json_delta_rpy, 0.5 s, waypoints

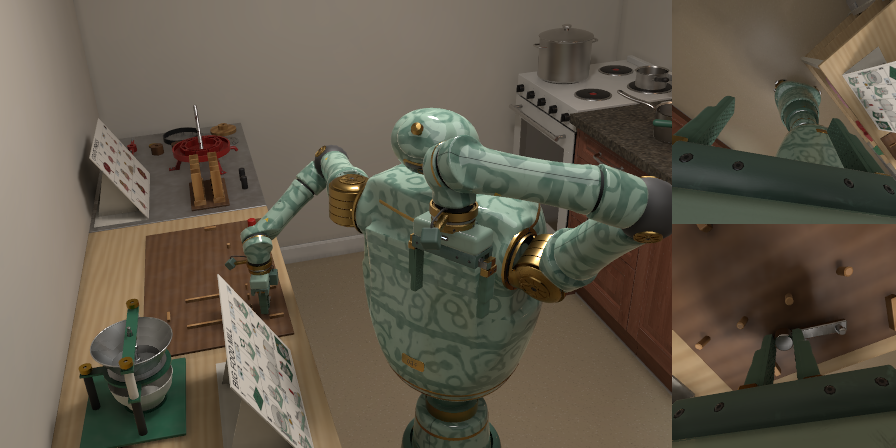R 73 -575 29, 0 0 -100, -75 -67 0, 21. L 356 233 545, 7 0 -100, 0 -100 0, 110. Base. Camera 1124 762 1168, -63 -62 -47, -68 73 -6

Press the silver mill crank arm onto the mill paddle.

{"right": {"position": {"x": 43.5, "y": 3.6, "z": 127.2}, "rotation": {"roll": 0.2, "pitch": -0.4, "yaw": 1.5}, "grip": 0.00}, "left": {"position": {"x": 0.2, "y": 0.0, "z": 0.1}}}
